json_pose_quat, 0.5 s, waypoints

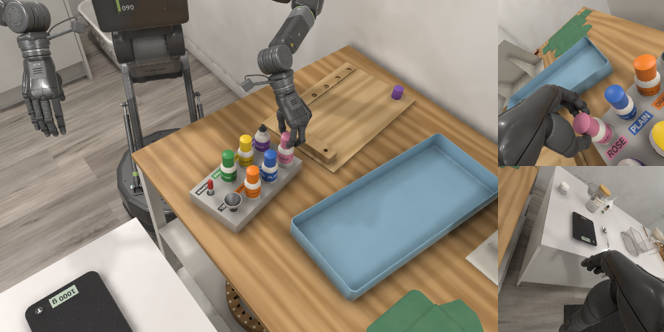R 519 -220 317, 0 0 -100, 100 0 0, 96, tips 15 -12 123, 21 106 124, 4 106 125, -13 107 122, -28 104 102. L 563 343 147, 1 -3 -100, -92 -38 1, 27, tips 11 -24 124, 27 -65 125, 8 -66 124, -10 -42 57, -22 -42 51. Base. Camera 1396 44 1081, -62 14 -77, 22 98 0
{"right": {"position": [0.519, -0.220, 0.317], "rotation": [0.001, -0.707, -0.707, 0.001], "gripper": 0.096, "thumb": [0.015, -0.012, 0.123], "index": [0.021, 0.106, 0.124], "middle": [0.004, 0.106, 0.125], "ring": [-0.013, 0.107, 0.122], "little": [-0.028, 0.104, 0.102]}, "left": {"position": [0.563, 0.343, 0.147], "rotation": [0.011, 0.831, -0.556, 0.011], "gripper": 0.027, "thumb": [0.011, -0.024, 0.124], "index": [0.027, -0.065, 0.125], "middle": [0.008, -0.066, 0.124], "ring": [-0.010, -0.042, 0.057], "little": [-0.022, -0.042, 0.051]}, "base": [0.000, 0.000, 0.000]}

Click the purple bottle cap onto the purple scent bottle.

{"right": {"position": [0.519, -0.220, 0.316]}, "left": {"position": [0.520, 0.427, 0.189], "rotation": [0.011, 0.831, -0.556, 0.012], "gripper": 0.045, "thumb": [0.015, -0.017, 0.124], "index": [0.024, -0.077, 0.125], "middle": [0.006, -0.077, 0.125], "ring": [-0.010, -0.039, 0.064], "little": [-0.021, -0.039, 0.058]}}
